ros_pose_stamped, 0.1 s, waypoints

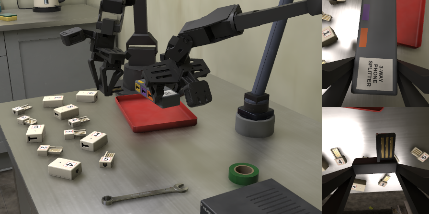R 344 -184 981, 20 -2 -98, 10 99 0, 53. L 244 -53 973, -5 -54 -84, -100 9 1, 47. Camera 765 736 1312, -51 -79 -36, -84 54 -1
right_pose: {position: {x: 0.3439, y: -0.1839, z: 0.9814}, orientation: {x: 0.052, y: 0.994, z: -0.003, w: 0.099}}
right_gripper: {position: 0.0528}
left_pose: {position: {x: 0.2443, y: -0.0526, z: 0.9728}, orientation: {x: 0.647, y: -0.709, z: 0.187, w: 0.209}}
left_gripper: {position: 0.0473}

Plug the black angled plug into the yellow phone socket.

right_pose: {position: {x: 0.3331, y: -0.1842, z: 0.9806}, orientation: {x: 0.054, y: 0.994, z: -0.003, w: 0.099}}
right_gripper: {position: 0.0480}
left_pose: {position: {x: 0.2501, y: -0.0556, z: 0.9723}, orientation: {x: 0.646, y: -0.710, z: 0.187, w: 0.210}}
left_gripper: {position: 0.0426}
